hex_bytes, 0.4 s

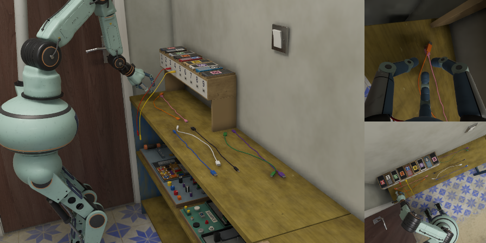R -202 636 2079, 56 71 43, 81 -34 -48, 29, tips 0 -24 146, 19 11 147, -19 11 147. Base. Camera 1460, -2 37 93, 100 5 0

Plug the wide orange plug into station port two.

7F182880E7D98AA7C6FFF80086A7D279C7C57C885F7C57CF800800800
